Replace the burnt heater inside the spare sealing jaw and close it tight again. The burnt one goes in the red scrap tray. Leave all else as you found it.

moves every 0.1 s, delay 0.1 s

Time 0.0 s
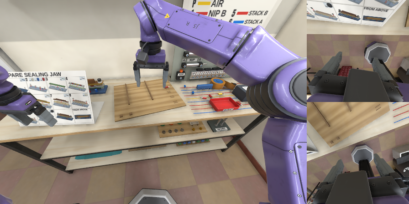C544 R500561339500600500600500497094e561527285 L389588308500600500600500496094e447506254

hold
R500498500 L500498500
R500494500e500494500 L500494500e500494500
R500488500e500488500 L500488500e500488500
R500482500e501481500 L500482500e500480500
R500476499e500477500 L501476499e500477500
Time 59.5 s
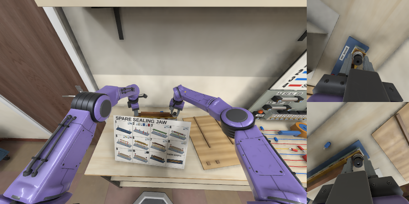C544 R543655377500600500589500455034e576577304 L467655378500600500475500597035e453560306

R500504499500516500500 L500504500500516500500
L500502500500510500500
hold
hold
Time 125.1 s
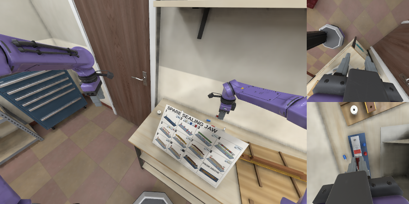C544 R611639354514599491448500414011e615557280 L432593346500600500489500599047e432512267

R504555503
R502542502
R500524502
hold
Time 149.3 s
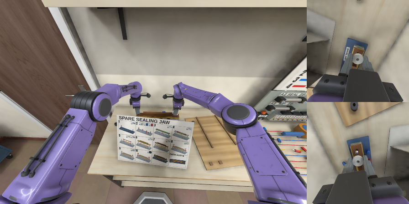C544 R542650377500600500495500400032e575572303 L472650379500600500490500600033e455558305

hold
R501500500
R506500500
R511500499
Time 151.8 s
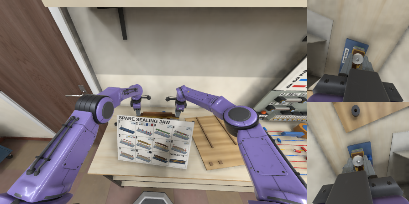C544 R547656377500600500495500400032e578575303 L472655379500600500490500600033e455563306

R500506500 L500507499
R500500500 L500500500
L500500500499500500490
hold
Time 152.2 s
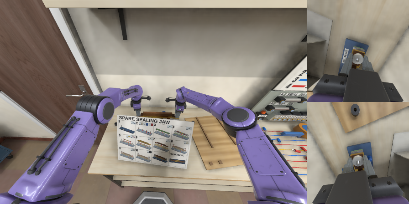C544 R547657377500600500495500400032e578575304 L472656380500600500490500600033e455563306

R500499500
hold
hold
hold
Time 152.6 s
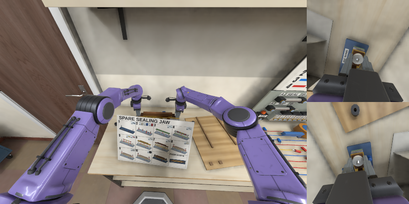C544 R547657377500600500495500400032e578575303 L472656379500600500490500600032e455563306

L499500499
R500501500 L498501499
R500502500 L499501498
R500502500 L501501498
R500502500 L502501498
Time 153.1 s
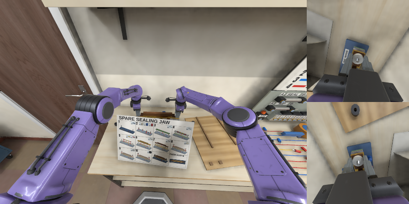C544 R547657377500600500495500400032e578575303 L472656379500600500490500600032e455563306

L503502499
R500502499 L503503500
L503503501
R500502500 L502502502
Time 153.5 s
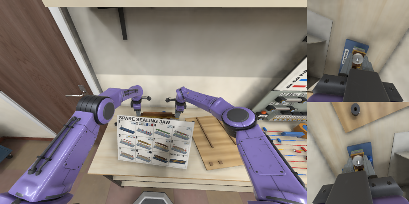C544 R548658377500600500495500400032e578576303 L473657379499600500490500600032e456564306

R500502500 L501501502
L499501502
R500502500 L498501501
L499501500
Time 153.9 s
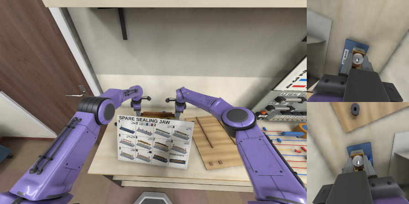C544 R547658377500600500495500400032e578576304 L472657380500600500490500600032e455565307

L501500500
hold
L501500500
hold
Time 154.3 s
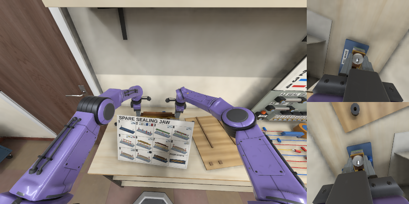C544 R547658377500600500495500400032e578576303 L472657379500600500490500600032e455565307

hold
R500500500
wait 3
R500500500500500500514 L501500500500500500514
R500500500500500500509 L501500500500500500510
hold
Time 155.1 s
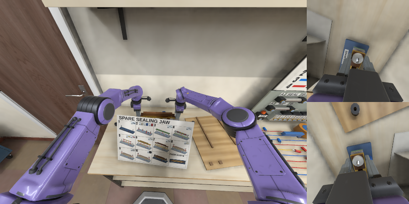C544 R547658377500600500495500400041e578576303 L472657379500600500490500600042e455565306

hold
R500498500 L500498499
R500491500 L499488499
R502482500 L497477499
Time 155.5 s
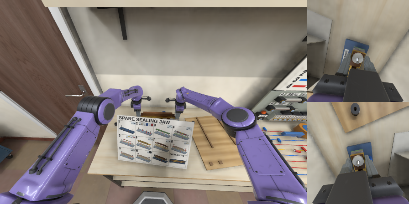C544 R547657377500600500495500400041e578575303 L472656379500600500490500600042e455564306

R510475498 L484471496
R521474495 L468474491
R535479492 L449483486
R545486490 L437492483
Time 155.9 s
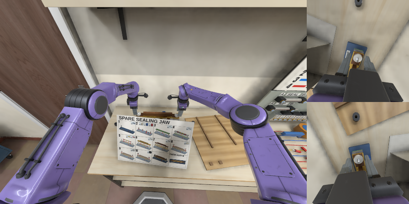C544 R554649376500600501495501400041e584569301 L463647377500600500490500600042e450552304

R552495489 L430498482
R555502489 L429501482
R552512490 L432507482
R545520491 L440517483
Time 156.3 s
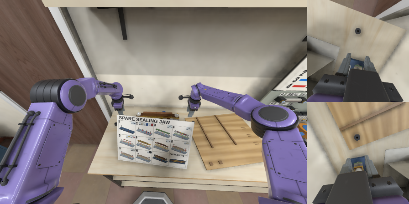C544 R573649372500600501495501400041e597567296 L438648370500600500491500600042e437544301

R531533494 L458535488
R518541497 L477551494e485530511
R507541499 L492552499
R502533500 L498541501
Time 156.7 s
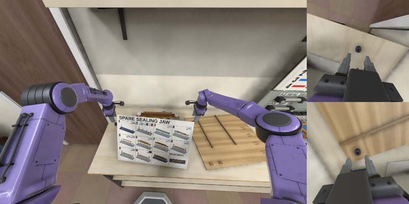C544 R581662371500600500495500400041e600574296 L427663367500600499490501600042e430553304

R500519500 L501522500
hold
L501500499
hold
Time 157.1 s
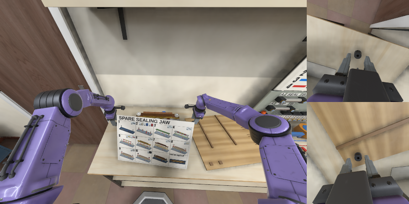C544 R581666371500600500495500400041e599577296 L427668367500600500490500600042e431556305

hold
hold
hold
R500508499 L500509500
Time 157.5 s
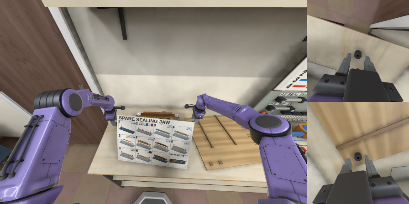C544 R581666371500600500495500400041e599577296 L427668366500600500490500600042e431556305

R500517499 L500518501
R500524500 L500524501
R499522501 L500522501
R500514501 L500515500
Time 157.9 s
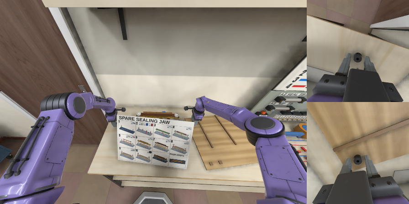C544 R581673371500600500495500400041e597581297 L427675367500600499490501600042e431562306

hold
R500501499
hold
hold
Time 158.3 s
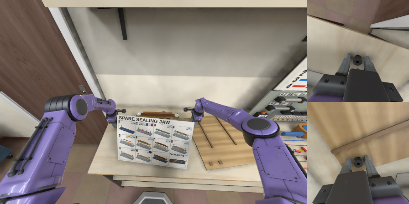C544 R581675371500600500495500400041e596583297 L427677367500600500490500600042e431564307

hold
hold
R501500500500500500474 L500500500500500500474
hold
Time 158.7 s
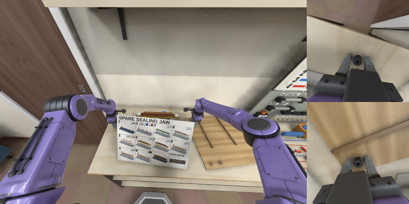C544 R581675371500600500495500400026e597582297 L427677367500600500490500600026e431564307

hold
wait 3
R500489500 L500488500
R500476500 L500473500
R500456500 L500452500
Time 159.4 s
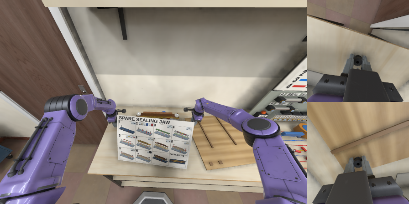C544 R581673370500600500495500400025e598580296 L427675367500600500490500600026e431560306

R498443499500498500500 L502439499
R491439501500490500500 L510434502500498500500
R482444503499478500500 L521440505500495500500
R468463507499463500500 L540460511499491500500
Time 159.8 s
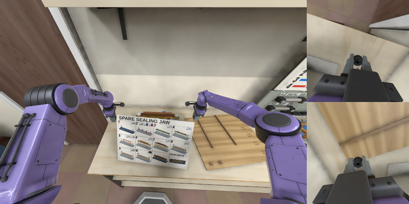C544 R580654371500600501502501400025e600569295 L429654368500600501489499599026e433545301

R457481509499451500500 L557481516499488500500
R451495511500444500500 L569496519499486500500
R450499511500442500500 L572500519500486500500
R450500510500442500500 L572500518501486500500
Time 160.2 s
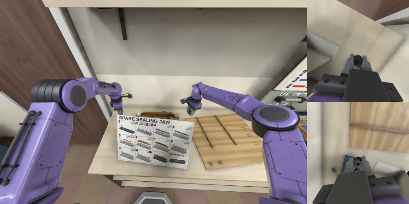C544 R562647374500600500566500424025e591568299 L452647374499600499472501596026e447548302

R452500509500444500500 L567500516501486499500
R463505507501457500500 L550505512501489499500
R477511504501473500500 L530511507
R489511502501488500500 L513510504
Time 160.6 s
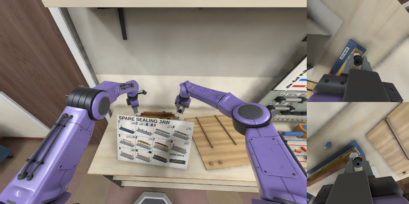C544 R549648377500600500595500469025e580571303 L470648379500600500460500591026e457558305

R496505501500495500500 L505505502500499500500
L501500500
hold
hold
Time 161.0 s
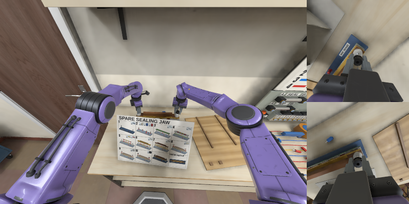C544 R547650377500600500597500476025e579572303 L473650379500600500458500591026e458559305

hold
hold
R501501500 L500501500
R500502499 L500503500
R500504499 L499505500
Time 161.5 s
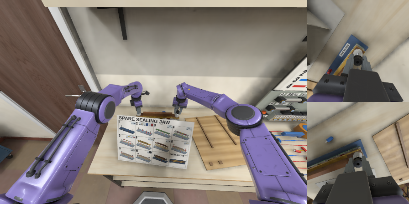C544 R547650377500600500597500476025e579572303 L472650379500600500458500591026e458560305

R500505499 L500505500
R500506500 L500505500
R500505500 L500505500
R500505500 L500506500
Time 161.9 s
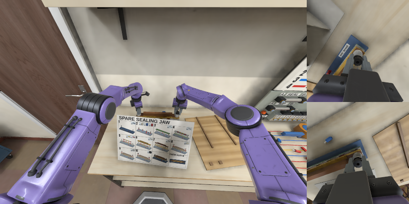C544 R547652377500600500597500476025e579573303 L472652380500600500458500591026e458561305

R500505500 L500508500
R500506500 L500506500
R500506500 L500505500
L500504500
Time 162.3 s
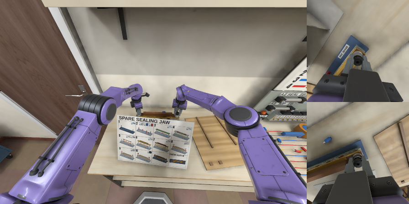C544 R547655377500600500597500475025e578574303 L472655379500600500458500591026e458563306

R500502500
hold
hold
R500500500500522500500 L500500500500522500500
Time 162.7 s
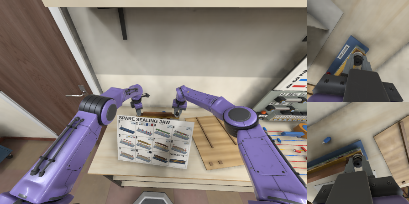C544 R547655377500600500597500476025e578575303 L472655379500600499458500591026e458563306

R500500500500545500500 L500500500500544500500e489499502
R500501500500561500500 L499500500500561499500
R500501500500563500500 L499500500500563499500
R500501500500564500500 L499501500500564499500
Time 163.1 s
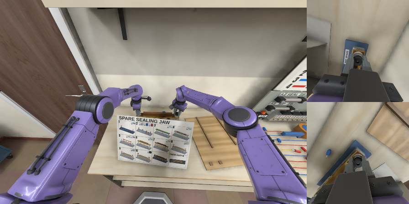C544 R547655377500600500564500423025e578575303 L472655379500600500520500598026e454563307

R500501500500564500500 L499501500500564500500
R500501500500565500500 L500501500499564500500
R500500500500564500500 L500500500499564500500
R500500500500564500500 L500500500499564500500
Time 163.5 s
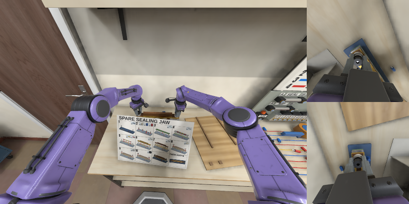C544 R547656377500600500489500401025e578575303 L472656379500600499584500554026e450564307

R500500500500564500500e498496500 L500500500500565500500
R500500500500565500500 L500500500500565500500
R500500500500565499500 L500500500500565500500
R500500500500565499500 L500500500499564500500
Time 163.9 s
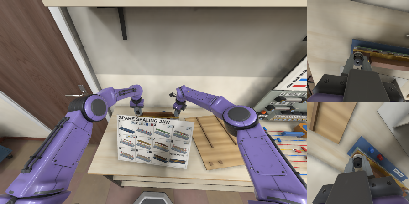C544 R547655377500600500420500440025e578574303 L472655379500600500597500475026e447565308

R500500500500564499500 L500500500499564500500
R500500500500564500500 L500500500500564499500
R500500500500564500500 L500500500500564499500
R500500500500565500500 L500500500500564500500
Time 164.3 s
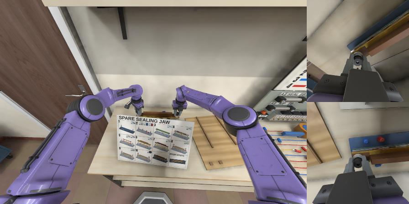C544 R547655377500600500401500516025e578574303 L472655379500600500550500413026e444566308

R500500500500565500500 L500500500500565500500e489508502
R500500500500565500500 L500500500500565500500
R500500500500564500500 L500500500500564500500
R500500500500564499500 L500500500500564500500
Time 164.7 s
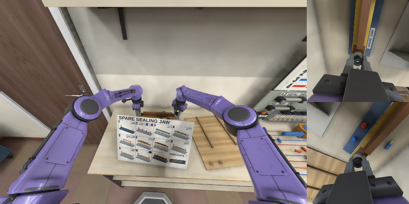C544 R547655377500600500443500582025e578574303 L472655379499600500471500404026e441569308

R500500500500565500500 L500500500499564500500
R500500500500565500500 L500501500499565500500
R500500500500565500500 L500501500500565499500
R500500500500564500500 L500501500500565499500
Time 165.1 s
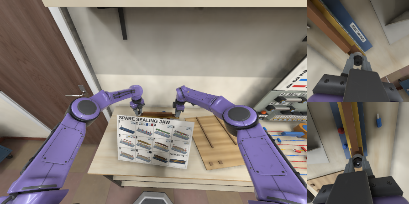C544 R547655377500600500521500598025e578574303 L472655379499600500411499455026e438571309

R500500500500564500500 L500501500500564499500
R500500500500564500500 L500501500500564500500e493510501
R500500500500561500500 L500500500500561500500
R500500500500543500500 L500500500500542500500
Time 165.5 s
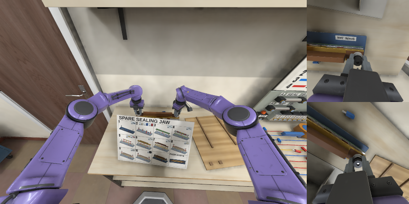C544 R547656377500600500584499554025e577574303 L472656379500600500405500532026e436574308

L500500500500521500500
hold
hold
R500500500500500500500
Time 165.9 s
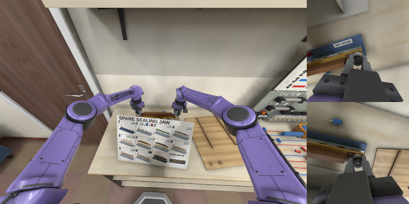C544 R547656377500600500593499537025e577574303 L472656379500600500413500549026e435575308

R500500500500501500514 L500501500500500500514
R500500500500501500508 L500501500500500500507
R500500500500500500500
hold
R500500500500496500500 L500499500500496500500
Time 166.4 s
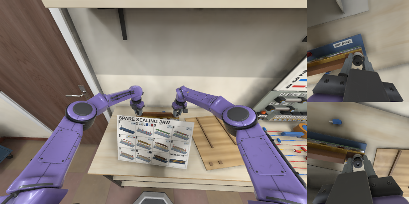C544 R547656377500600500593499537033e577574303 L472656379500600500413500549033e435575308

R500500500500479500500 L500499500500478500500
R500500500500458500500 L500499500500458500500
R500500500500444500500 L500500500500444500500
R500500500500439500500 L500500500500440500500
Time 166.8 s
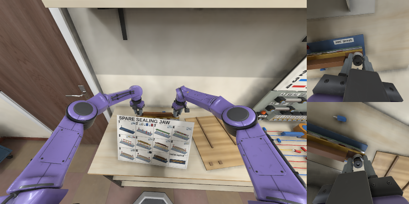C544 R547656377500600500576499565033e577574303 L472656379500600500402500519033e437573308

R500500499500438500500 L500500500500439500500e505496500
R500499499500438500500 L500499500500438500500
R500499500500438500500 L500499500500438500500
R500499500500439500500 L500500499500438500500
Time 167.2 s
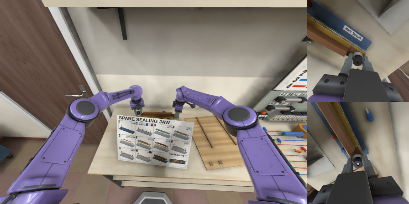C544 R547655377500600500500500600033e578574303 L472655379500600500422500437033e439571308

R500501500500439500500 L500500499500439501500
R500500500500438500500 L500500499500438501500
R500500500500438500500 L500500500500439501500e507496499
R500500500500438500500 L499499501500438500500
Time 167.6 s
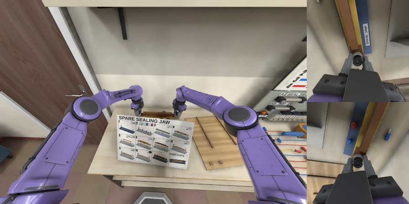C544 R547656377500600500437500578033e578575303 L472656379499600500478500402033e442568308

R500500500500439500500 L500500500500439500500
R500500500500439500500 L500500499500438500500
R500500500500438500500 L500500499500439500500
R500500500500438500500 L500500500501438500500
